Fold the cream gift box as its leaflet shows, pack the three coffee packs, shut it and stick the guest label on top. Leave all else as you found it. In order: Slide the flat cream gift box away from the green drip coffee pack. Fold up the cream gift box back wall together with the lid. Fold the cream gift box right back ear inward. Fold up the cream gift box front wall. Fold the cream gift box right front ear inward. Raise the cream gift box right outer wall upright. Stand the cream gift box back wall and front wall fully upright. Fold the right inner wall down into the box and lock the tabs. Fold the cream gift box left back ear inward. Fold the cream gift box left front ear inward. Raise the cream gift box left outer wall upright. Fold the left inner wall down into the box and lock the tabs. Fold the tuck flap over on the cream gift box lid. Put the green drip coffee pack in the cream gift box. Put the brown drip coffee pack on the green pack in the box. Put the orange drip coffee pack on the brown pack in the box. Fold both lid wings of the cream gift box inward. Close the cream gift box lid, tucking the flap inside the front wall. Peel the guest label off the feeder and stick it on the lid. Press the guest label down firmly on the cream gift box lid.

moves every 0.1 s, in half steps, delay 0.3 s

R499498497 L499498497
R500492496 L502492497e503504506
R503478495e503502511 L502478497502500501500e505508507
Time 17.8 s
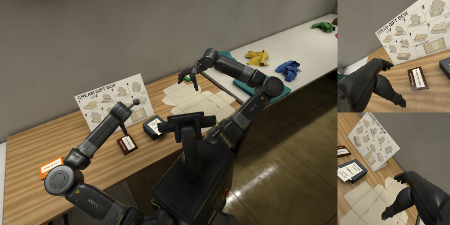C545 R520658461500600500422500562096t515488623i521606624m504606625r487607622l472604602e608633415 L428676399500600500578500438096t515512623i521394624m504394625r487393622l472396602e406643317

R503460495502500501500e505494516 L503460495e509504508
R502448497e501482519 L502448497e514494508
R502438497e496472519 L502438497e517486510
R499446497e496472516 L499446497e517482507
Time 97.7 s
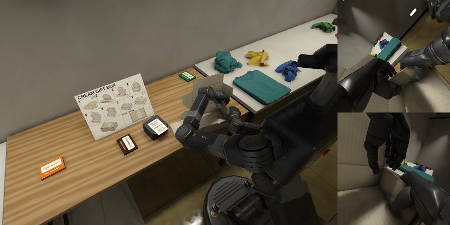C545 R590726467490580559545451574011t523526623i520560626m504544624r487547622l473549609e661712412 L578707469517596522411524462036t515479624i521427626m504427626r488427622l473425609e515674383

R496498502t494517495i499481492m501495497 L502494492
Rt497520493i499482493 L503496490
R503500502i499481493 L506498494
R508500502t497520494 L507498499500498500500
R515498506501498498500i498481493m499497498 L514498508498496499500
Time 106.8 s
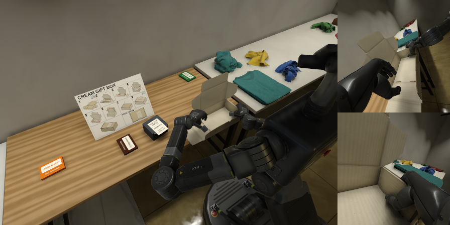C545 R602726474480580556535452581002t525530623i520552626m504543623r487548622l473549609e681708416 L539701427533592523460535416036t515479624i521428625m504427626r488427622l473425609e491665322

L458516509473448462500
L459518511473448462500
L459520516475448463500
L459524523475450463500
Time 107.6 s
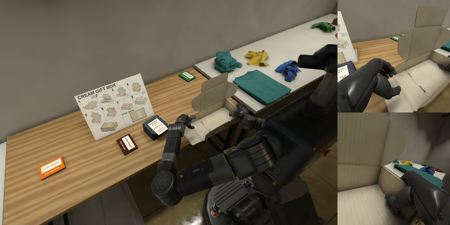C545 R602727474480580556535452581002t525530623i520552626m504543623r487548622l473549609e681708416 L523709432561574527539501408036t515479624i521428625m504427626r488427622l473425609e492667321

L542526563
L551512545
L541500512
L528496486500498500500
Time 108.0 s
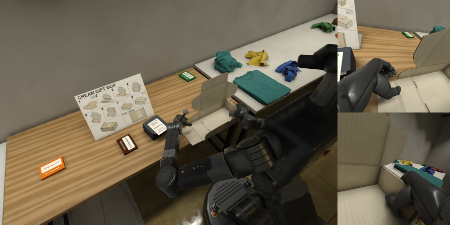C545 R602727474480580556535452581002t525530623i520552626m504543623r487548622l473549609e681709416 L523718446568566531550489414036t515479624i521428625m504427626r488427622l473425609e496677333

L523496472498496499500
L529496468497496501500e499498469
L536498472496496500500
L542498478497496501500i500501500
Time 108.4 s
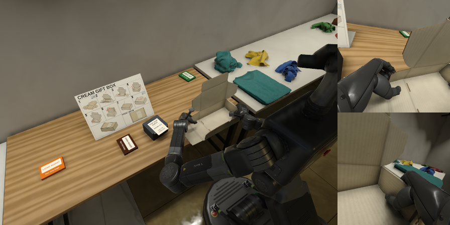C545 R602727474480580556535452581002t525530623i520552626m504543623r487548622l473549609e681709416 L531718447568566532551489415036t515479624i521428625m504427626r488427622l473425609e498679332

L547500485501494503500i500502500
L551500495505494507500
L551502504508494509500
L550502512511494513500i500503500
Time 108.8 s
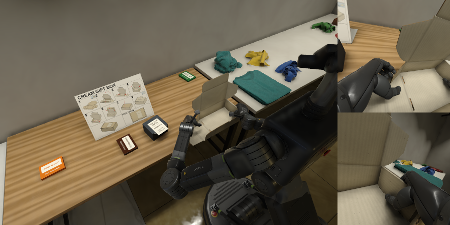C545 R602727474480580556534452581002t525530623i520552626m504543623r487548622l473549609e681709416 L538717441566567533554488417037t515479624i521426625m504427626r488427622l473425609e500681328

L548504520512492519500
L546506528515488522500
L539508536518486524500
L531508538518486524500
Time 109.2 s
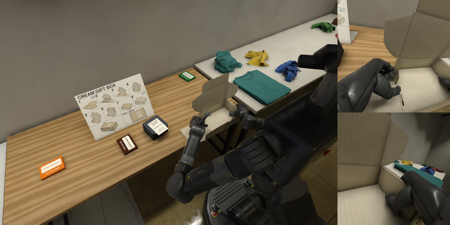C545 R602727474480580556534452581002t525530623i520552626m504543623r487548622l473549609e681709416 L548718441559570541559498419036t515479624i521428625m504427626r488427622l473425609e508691329

L522508538515486522500e567546520
L516508537512486519500e560536520
L509508537512488516500i500499500e554530519
L504506530509490512500e541520512
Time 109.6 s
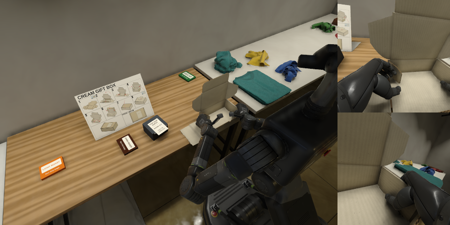C545 R602727474480580556534452581002t525530623i520552626m504543623r487548622l473549609e681709416 L554719447545572553564515425035t515479624i521429625m504427626r488427622l473425609e520701331

L499500502502498501500i500498500e502502497
L494496474491508488500e461480480
L479492456483518477500e420454471
L466490451477522471500
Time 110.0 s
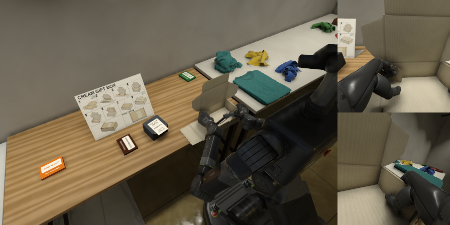C545 R602727474480580556535452581002t525530623i520552626m504543623r487548622l473549609e681708416 L556720454531572563568529433035t515479624i521429625m504428626r488427622l473425609e530707334

L454490456477522468500
L450492467477518471500
L463494484486510480500
L484496496493504492500
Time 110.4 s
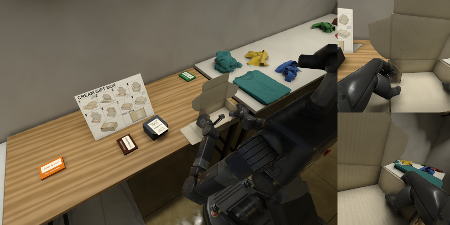C545 R602727474480580556535452581002t525530623i520552626m504543623r487548622l473549609e681709416 L553719446546572552564514424036t515479624i521428625m504427626r488427622l473425609e517699330

hold
hold
hold
hold
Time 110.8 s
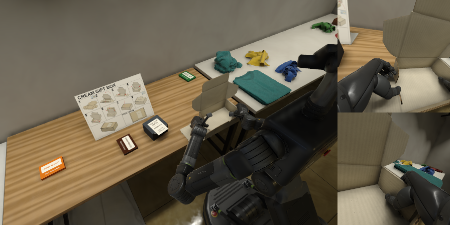C545 R602727474480580556535452581002t525530623i520552626m504543623r487548622l473549609e681709416 L546718441560569540558496419036t515479624i521428625m504427626r488427622l473425609e505688327

hold
L502502505
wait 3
L471492481502504504500
L447484460508510509500
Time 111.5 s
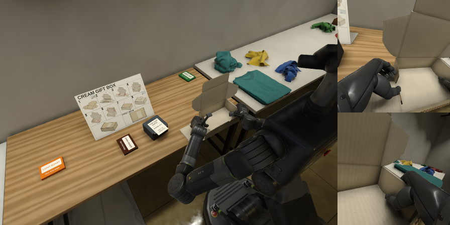C545 R602727474480580556535452581002t525530623i520552626m504543623r487548622l473549609e681709416 L546718441560569540558497419036t515479624i521428625m504427626r488427622l473425609e505688328

L448484454520522518500
L472488461528532527500
L487492470534538533500
L496494475536540534500
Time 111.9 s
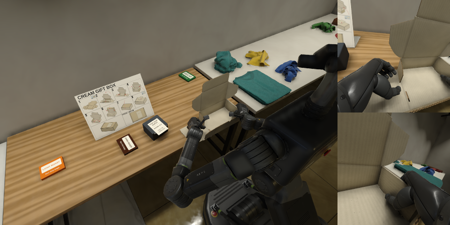C545 R602727474480580556535452581002t525531623i520552626m504543623r487548622l473549609e681709416 L540716435559570540554503416036t515479624i521428625m504427626r488427622l473425609e502683322

L497498477537540532500
L498498478535538531500
L501498478536538534500
L503498479536540534500
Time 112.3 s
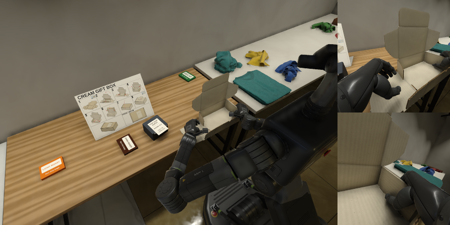C545 R602727474480580556535452581002t525531623i520552626m504543623r487548622l473549609e681709416 L537714429553573543526534410036t515479624i521428625m504427626r488427622l473425609e495670315

L507498476537538532500e491476504
L510498474538536531500e499494493
L515500465543532529500
L523498460548524525500
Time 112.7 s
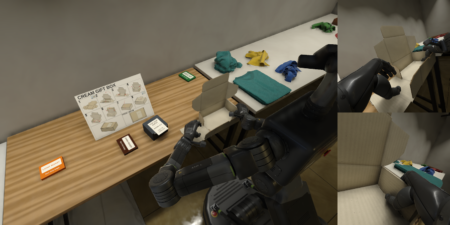C545 R602727474480580556535452581002t525531623i520552626m504543623r487548622l473549609e681709416 L536714424548574548491559420036t515479624i521428625m504427626r488427622l473425609e490659317

L543500460546504508500
L562500471540486490500
L566500501526484487500
L556500532511490493500
